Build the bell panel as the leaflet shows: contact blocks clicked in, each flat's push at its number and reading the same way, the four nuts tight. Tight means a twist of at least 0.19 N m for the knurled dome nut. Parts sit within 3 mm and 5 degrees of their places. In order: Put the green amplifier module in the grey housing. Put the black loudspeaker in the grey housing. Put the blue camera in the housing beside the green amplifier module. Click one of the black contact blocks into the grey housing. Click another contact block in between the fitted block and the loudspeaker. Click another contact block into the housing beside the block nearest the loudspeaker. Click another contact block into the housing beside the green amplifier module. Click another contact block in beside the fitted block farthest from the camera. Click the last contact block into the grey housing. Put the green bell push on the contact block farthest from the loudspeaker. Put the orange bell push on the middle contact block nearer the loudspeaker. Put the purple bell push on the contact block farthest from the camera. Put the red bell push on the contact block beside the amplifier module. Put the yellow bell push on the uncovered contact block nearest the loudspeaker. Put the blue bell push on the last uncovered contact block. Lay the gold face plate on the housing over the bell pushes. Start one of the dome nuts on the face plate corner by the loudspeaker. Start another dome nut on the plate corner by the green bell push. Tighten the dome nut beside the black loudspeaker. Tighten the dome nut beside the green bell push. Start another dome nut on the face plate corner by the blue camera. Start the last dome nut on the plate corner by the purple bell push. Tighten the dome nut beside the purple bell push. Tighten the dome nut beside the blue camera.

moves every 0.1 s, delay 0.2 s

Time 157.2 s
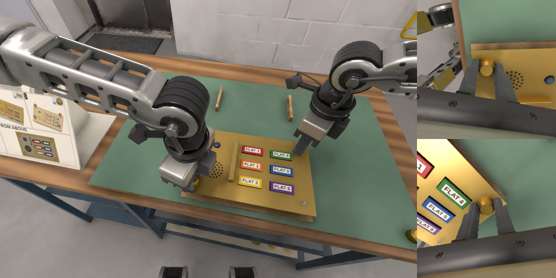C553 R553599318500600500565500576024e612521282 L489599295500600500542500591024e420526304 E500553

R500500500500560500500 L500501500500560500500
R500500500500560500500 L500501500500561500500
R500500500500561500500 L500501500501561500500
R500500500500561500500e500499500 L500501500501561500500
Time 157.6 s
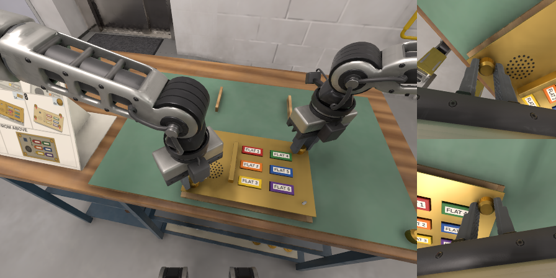C553 R553599318500600500598500518024e612521282 L489599295500600500590500544024e421524304 E500553

R500500500500561500500 L500500500500561500500
R500500500500561500500 L500500500500561500500e502494500
R500500500499561500500 L500500500500561500500
R500500500500561500500 L500501500500561500500
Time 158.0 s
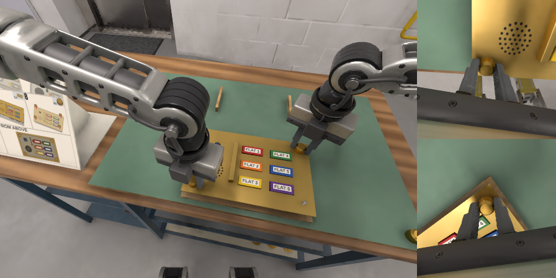C553 R553599318500600500576500435024e612522282 L489599295500600500590500457024e421523304 E500553

R500500500500561500500e500499500 L500500500500561500500
R500500500500561500500 L500500500500561500500
R500500500500561500500 L500500500500561500500
R500500500500561500500 L500501500500561500500e503494500
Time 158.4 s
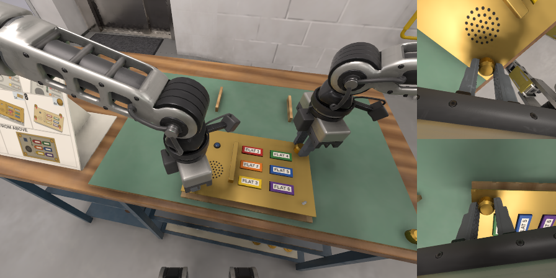C553 R553599318500600500497500400024e612522282 L489600295500600500523500403024e421521304 E500553

R500500500500561500500e500499500 L500501500500561500500
R500500500500561500500 L500501500500561500500
R500500500500561500500 L500501500500560500500
R500500500500561500500 L500500500500560500500
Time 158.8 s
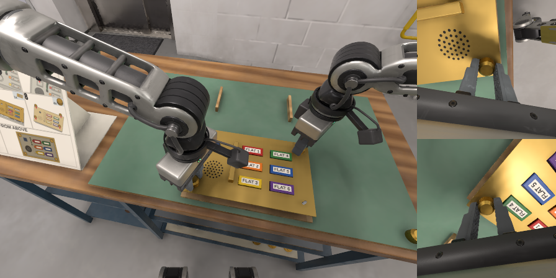C553 R553599318500600500420500440024e612523282 L489599295500600500438500421024e422519304 E500553

R500500500500561500500e500500500 L500501500500561500500
R500500500500561500500 L500501500500561500500
R500500500500561500500 L500501500500561500500
R500500500500561500500e500500499 L500500500500561500500e501495500
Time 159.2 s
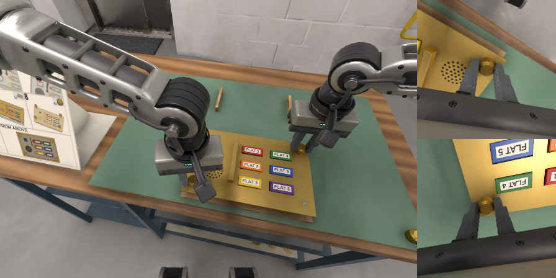C553 R553600318500600500403500525024e612524282 L489600295500600500400500498024e423519304 E500553

R500500500500561500500 L500500500500561500500
R500500500500561500500 L500501500500561500500
R500500500500561500500e500499500 L500500500500561500500
R500500500500557500510 L500500500500557500510
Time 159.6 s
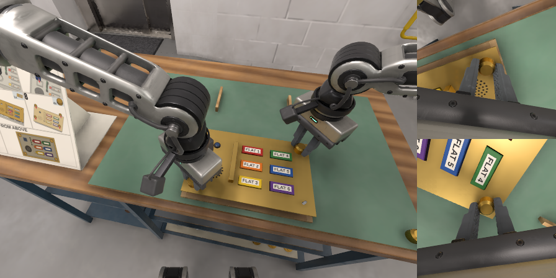C553 R553599318500600500459500591024e612523282 L489599295500600500436500577024e423517304 E500553

R500500500500536500507 L500500500500536500507
R500500500500514500500 L500500500500514500500
hold
hold
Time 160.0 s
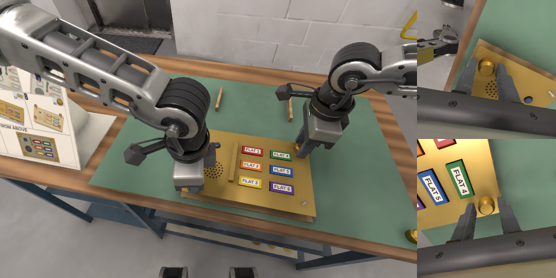C553 R553599318500600500523500597034e612524282 L489600295500600500496500600031e423517304 E500553

hold
hold
hold
hold
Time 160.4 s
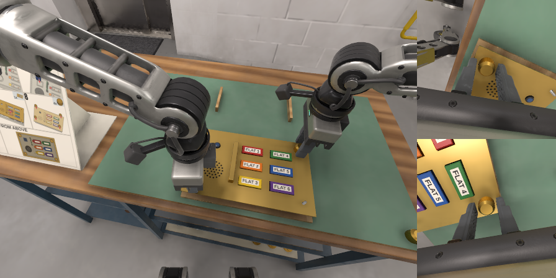C553 R553599318500600500524500597031e612524282 L489600295500600500497500600031e423517304 E500553

hold
R500500500500475500500 L500500500500475500500e501498500
R500500500500451500500 L500500500500451500500
R500500500500441500500 L500500500500441500500
R500500500500441500500 L500501500500441500500
R501500500500440500500e500497500 L500500500500441500500e499501500
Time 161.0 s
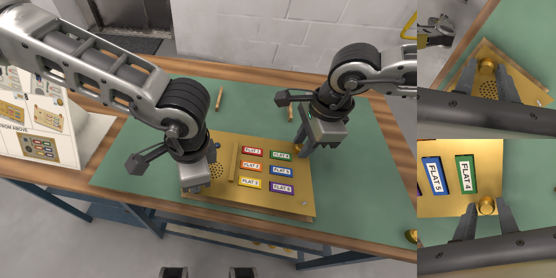C553 R553600318500600500489500599031e612524282 L489600295500600500463500593031e423517304 E500553

R501500500500440500500 L500500500500440500500
R500500500500440500500 L500500500500440500500
R499500500500440500500 L500500500500440500500
R500500500500440500500e499497500 L500500500500440500500e500500500
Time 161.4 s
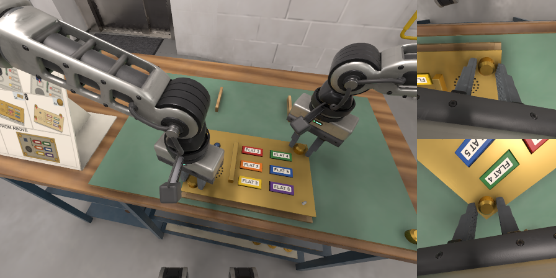C553 R553600318500600500417500555031e612523282 L489600295500600500405500531031e423518304 E500553

R500500500500440500500 L500500500500441500500
R500500500500440500500 L500500500500441500500
R500500500500441500500e500498500 L500500500500440500500
R500500500500441500500 L500500500501440500500
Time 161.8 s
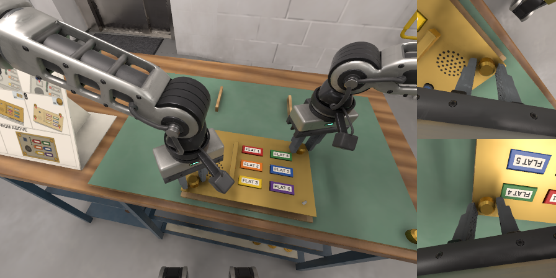C553 R553599318500600500404500471031e612522282 L489599295500600500415500447031e423519304 E500553

R500500500500440501500 L500500500501440500500
R500500500500440501500e499499501 L500500500500441499500e499502499
R500500501500440500500 L500500500500441499500
R500500501500440500500 L500500500500440500500
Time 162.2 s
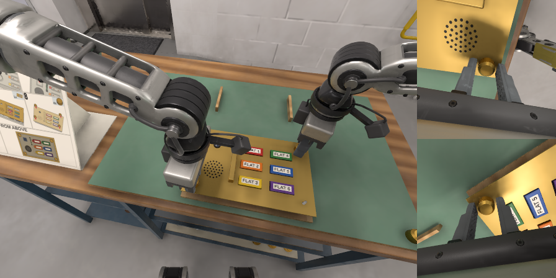C553 R553599318500600500461500408031e612522282 L489599295500600500487500401031e422520304 E500553

R500500500500440500500 L500500500500440500500
R500500500500441500500e500497500 L500500500500440500500e499503500
R500500500500440500500 L500500499500441500500
R500500500500440500500 L500500499500441500500
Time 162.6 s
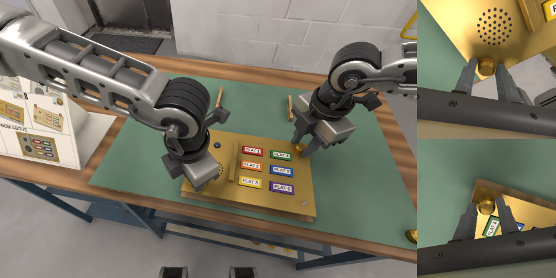C553 R553599318500600500546500411031e612522282 L489599295500600500568500426031e421522304 E500553

R501500500500440500500e500499500 L500500500500440500500
R500500500500440500500 L500500500500440500500
R500500500500444500469 L500501500500445500469e500502500
R500500500500465500500 L500501500500465500500
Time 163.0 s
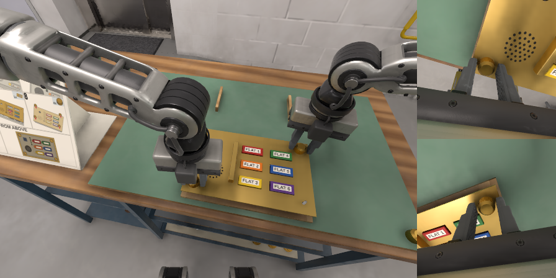C553 R553599318500600500598500479031e612522282 L489600295500600500600500505031e421524304 E500553

R500500500500487500500 L500500500500487500500
L500499500500498500500
hold
hold
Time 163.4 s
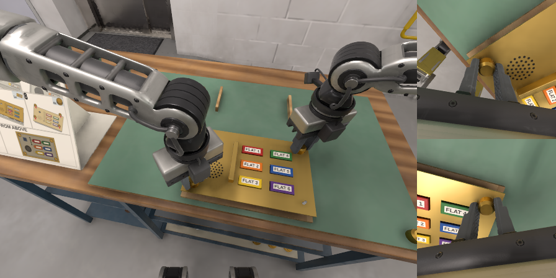C553 R553599318500600500595500532024e612522282 L489600295500600500584500555024e421524304 E500553

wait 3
L500498500
hold
hold
R500500500500524500500e500497500 L500498500500523500500
R500500500500547500500 L500498500500547500500
R500500500500557500500 L500498500500557500500
R500500500500558500500 L500498500500558500500
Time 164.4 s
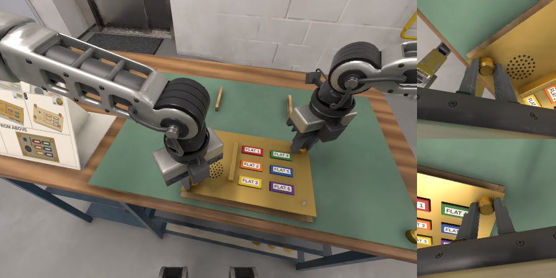C553 R553599318500600500598500519024e612521282 L489600295500600500590500544024e421524304 E500553

R500500500500558500500e500499500 L500498500500558500500e502493500
R500500500500558500500 L500498500500558500500
R500500500500558500500 L500498500500558500500
R500500500500558500500 L500498500500558500500
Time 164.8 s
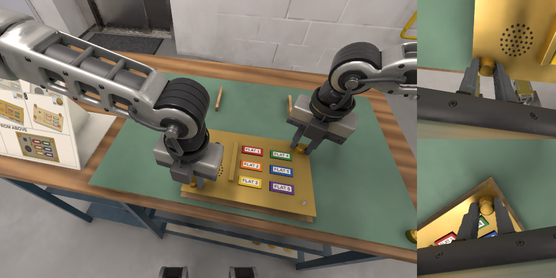C553 R553599318500600500580500440024e612522282 L489600295500600500593500462024e421523304 E500553

R500500500500558500500e500499500 L500498500500558500500
R500500500500558500500 L500498500500558500500e501493500
R500500500500558500500 L500498500500558500500
R500500500500558500500 L500498500500558500500
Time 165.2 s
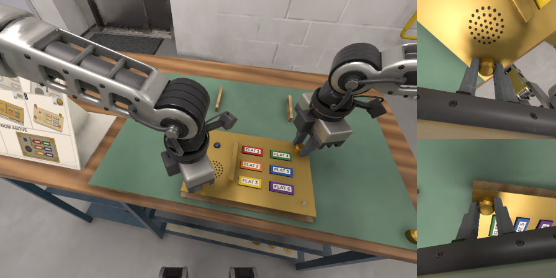C553 R553600318500600500507500400024e612522282 L489600295500600500532500405024e422522304 E500553

R500500500500558500500 L500498500500558500500
R500500500500558500500e500500500 L500498500500557500500
R500499500500558500500 L500498500500557500500e501495500
R500499500500557500500 L500498500500558500500
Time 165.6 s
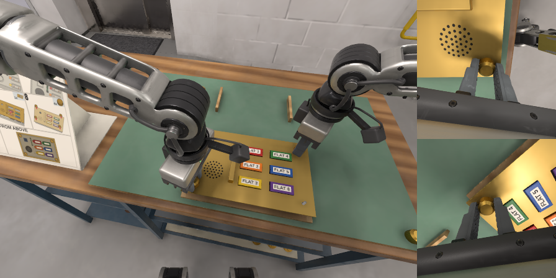C553 R553600317500600500430500429024e612523282 L489600295500600500450500413024e422521304 E500553

R500499500500557500500 L500498500500558500500
R500499500500558500500 L500498499500558500500
R500500500500559500500 L500498499500558500500e503494499
R500500500500559500500e501500499 L500499499500559500500
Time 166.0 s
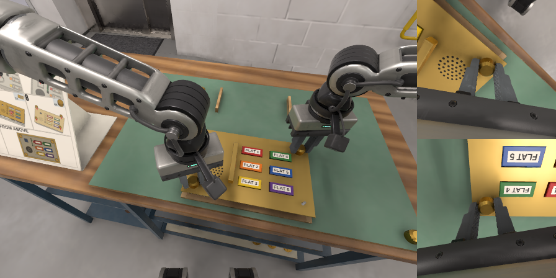C553 R553600317500600500400500505024e612524282 L489601295500600500402500479024e422520304 E500553

R500500500500559500500 L500499500500559500500
R500500500500555500500 L501499500500555500500
R500500500500535500500 L501499500500535500500
L501500499500514500500
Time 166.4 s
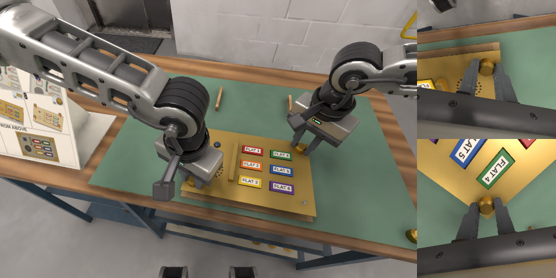C553 R553599318500600500438500578025e612523282 L489599295500600500420500560025e423517304 E500553

R500500500500503500500
L500500499
hold
R500500500500502500500 L500500499500502500500
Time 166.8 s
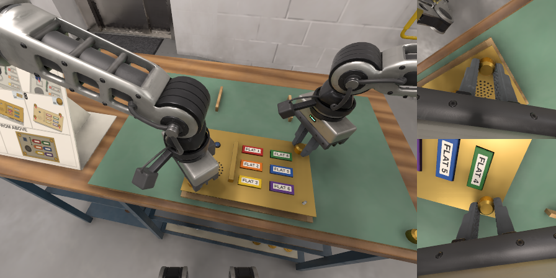C553 R553599318500600500464500593024e613524282 L489599295500600500442500582024e423517304 E500553

R500500500500511500500 L500500499500511500500
R500500500500522500500e499497501 L500500499500521500500
R500500500500527500500 L501500499500526500500
R500500500500525500500 L501500500500525500500
